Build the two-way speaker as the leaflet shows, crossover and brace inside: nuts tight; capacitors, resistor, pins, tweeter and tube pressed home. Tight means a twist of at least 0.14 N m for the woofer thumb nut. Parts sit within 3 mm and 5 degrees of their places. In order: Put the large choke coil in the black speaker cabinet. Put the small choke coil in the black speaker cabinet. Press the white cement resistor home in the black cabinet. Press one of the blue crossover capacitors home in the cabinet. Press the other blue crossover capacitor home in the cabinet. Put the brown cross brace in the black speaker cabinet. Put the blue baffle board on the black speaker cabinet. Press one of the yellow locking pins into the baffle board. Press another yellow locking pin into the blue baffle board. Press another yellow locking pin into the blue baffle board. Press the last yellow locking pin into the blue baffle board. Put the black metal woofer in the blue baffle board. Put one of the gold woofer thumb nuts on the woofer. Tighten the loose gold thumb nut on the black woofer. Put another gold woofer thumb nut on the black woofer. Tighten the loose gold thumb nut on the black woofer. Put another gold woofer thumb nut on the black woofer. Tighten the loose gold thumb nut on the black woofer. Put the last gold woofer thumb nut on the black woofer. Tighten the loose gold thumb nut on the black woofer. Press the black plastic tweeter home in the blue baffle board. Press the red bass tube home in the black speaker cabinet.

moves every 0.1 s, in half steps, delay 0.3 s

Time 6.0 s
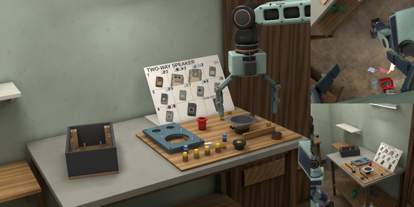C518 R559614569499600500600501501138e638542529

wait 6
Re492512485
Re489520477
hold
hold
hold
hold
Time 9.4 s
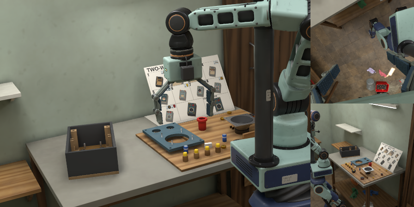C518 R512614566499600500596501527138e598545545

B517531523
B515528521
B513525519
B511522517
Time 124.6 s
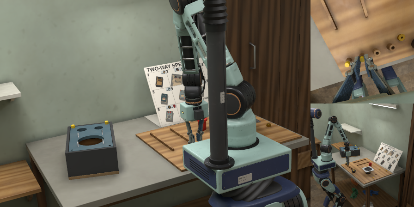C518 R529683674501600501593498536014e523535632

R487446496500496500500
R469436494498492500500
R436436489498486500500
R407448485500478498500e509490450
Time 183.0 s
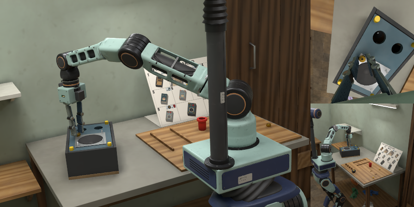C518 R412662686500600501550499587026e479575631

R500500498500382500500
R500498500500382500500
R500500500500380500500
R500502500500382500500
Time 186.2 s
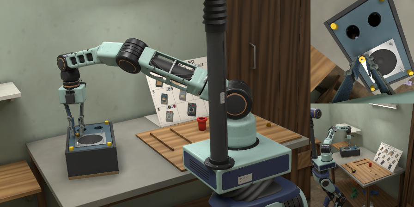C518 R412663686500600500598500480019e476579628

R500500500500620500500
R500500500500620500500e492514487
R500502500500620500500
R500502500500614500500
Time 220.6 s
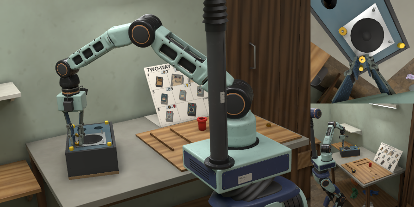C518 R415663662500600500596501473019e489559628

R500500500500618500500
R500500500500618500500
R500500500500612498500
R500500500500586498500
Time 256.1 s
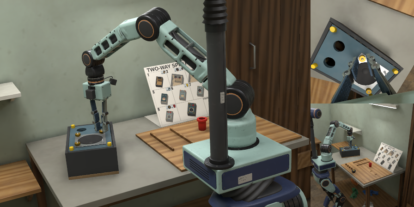C518 R435662690500600501590500457026e495555636

R500500498500382500500
R500500500500382500500
R500500500500382500500
R500500500500382500500
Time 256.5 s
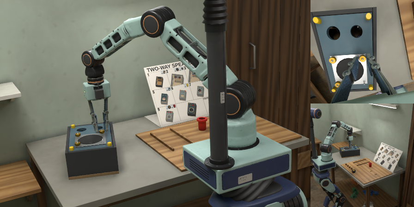C518 R435662690500600501590500544026e499554641

R500500500500382500500
R500500500500382498500
R500500500500382498500
R500500500500382500500
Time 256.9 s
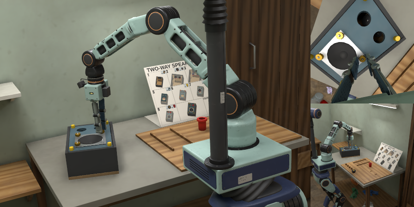C518 R435661690499600501522499598026e503554647

R502500500500382500500
R502500498500382500500
R500502498500380500500
R500504500498388500500
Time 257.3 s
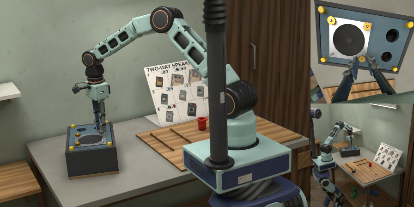C518 R435661690499600501438499579026e507555653

R500506500498418500500
R500506500500448500484
R500506498500476500500
hold
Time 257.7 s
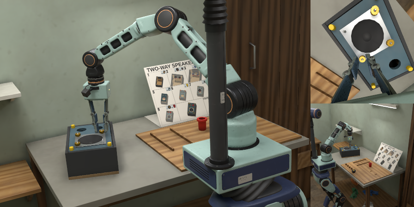C518 R435662689499600500400499506026e510557658

hold
hold
hold
hold
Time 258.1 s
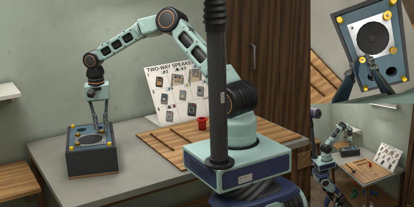C518 R435663689499600500401499490020e511558660

hold
R498502502500550500500
R498502502500600500500
R498502502500618500500
R498502502502620500500
R500502502502620500500
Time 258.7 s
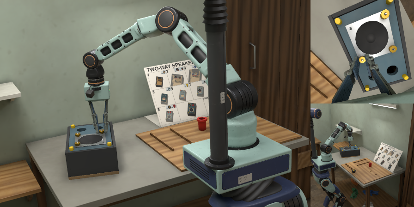C518 R435663689499600500400499504019e510558659

R500502502500618500500
R500502500500620500500
R500502500500618500500
R500502500500622498500
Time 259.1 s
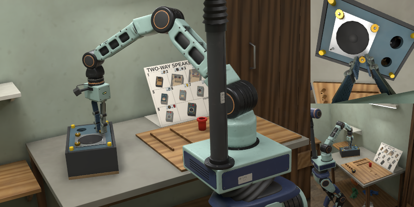C518 R435663689499600500440499580019e507555654

R500502500500620498500
R502502500500618500500
R502502498500618500500
R500502498500618500500
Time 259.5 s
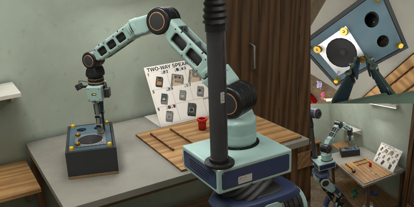C518 R435663690499600500526500597019e503555648

R500502498500618498500e476504469
R500502498500620498500
R500502498500620500500
R500502498500620500500
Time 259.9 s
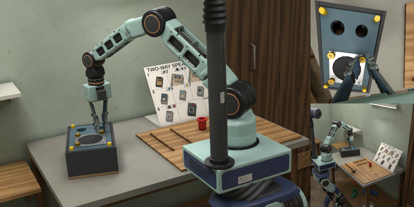C518 R435663690500600501595500532019e498555641

R500502498500620500500
R497502496500618500500
R498502498500620500500
R498502498500618500500
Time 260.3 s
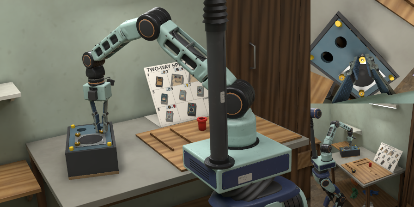C518 R435663690500600500584500445019e494556635

R498502498500620500500
R498502498500620500500
R496502499500612500500
R496502499500586500500
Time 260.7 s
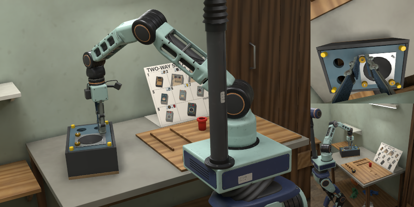C518 R436663690500600500509500400019e491557630

R496502501500554500500
R498502500500526500500
hold
hold
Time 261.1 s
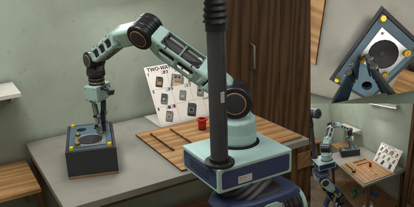C518 R436663690500600501445500416019e488559626

R498502500500498500510
R498502500500498500506
hold
R500498502500500500500
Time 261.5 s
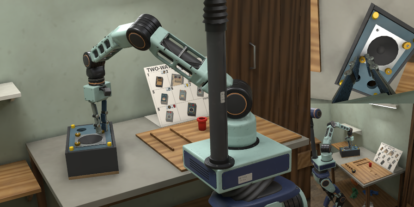C518 R436663690500600501436500423019e487560626

R500498500500492500500
R500496500500450500500
R500492502500406500500e514490514
R500492502500384500500
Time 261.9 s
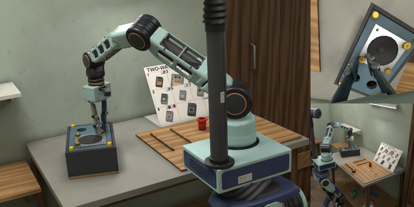C518 R435663690500600501436500423026e487560626

R500496500500382500500
R500498500500380500500
R500500500500380500500
R498500500500382500500
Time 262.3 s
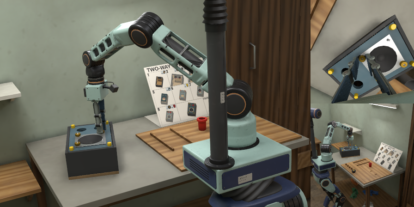C518 R435662690500600501499501400026e491557630

R500500500500382500500
R500500500500380500500
R500500500498382500500
R500500500500380500500
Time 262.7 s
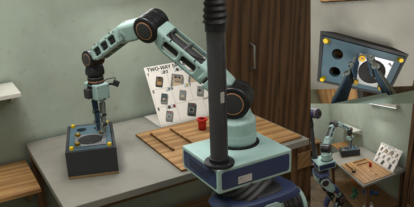C518 R435662690500600501570500429026e494556634

R500500500500384500500
R500500498500384500500
R500500500500382500500
R500500500500382500500
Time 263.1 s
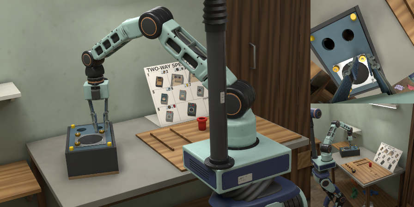C518 R435662690500600501599500511026e498554640

R500500500500382500500
R500502500500380500500
R500502500500382500500
R500500500500382498500
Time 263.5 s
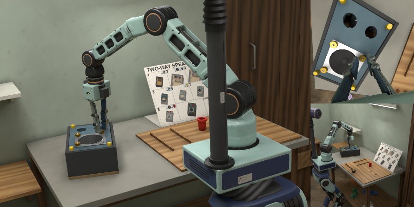C518 R435662690499600501555500584026e502554645

R500502500500384498500
R500506500500406500500
R500508498500428500484
R500504498500460500500
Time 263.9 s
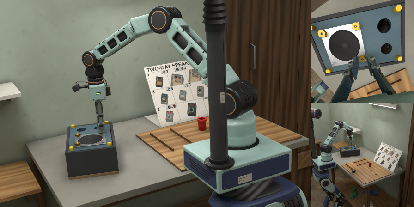C518 R435662689500600501458499591026e506555652

R500502500
hold
hold
hold
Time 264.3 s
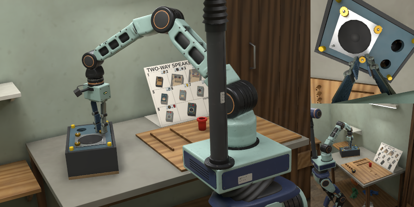C518 R435663689500600501423499564020e507556655

hold
hold
R500500502500550500500
R500502502500600500500
R500502500500618500500
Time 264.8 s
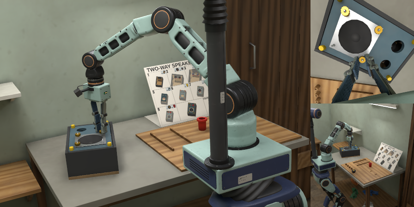C518 R435663689499600501423499564019e508556655

R500502500500618500500
R500502500500620500500
R500502500500620500500
R500502500500622500500
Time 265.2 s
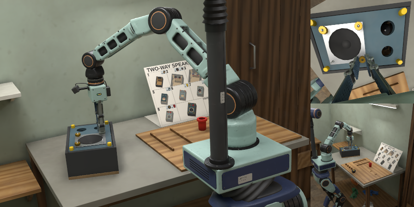C518 R435663689500600500482500598019e505555651

R500502500500620500500
R500502498500618500500
R500502498500620500500e477502467
R500502498500622500500
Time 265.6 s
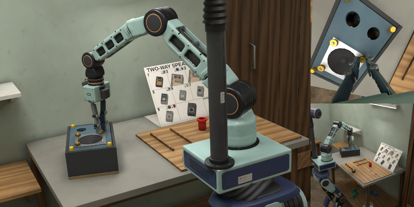C518 R435663690500600500565500576019e501555646

R500502498500620500500
R500502498500618500500
R500502498500618500500
R497502496500620500500
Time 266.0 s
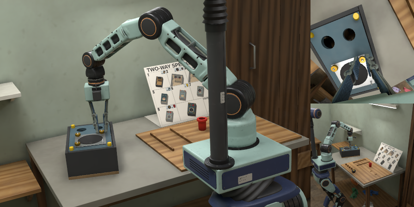C518 R435663690500600500600500496019e497555639

R497502496500618500500
R498502498500616500500
R498502498500618500500
R498502498500620500500
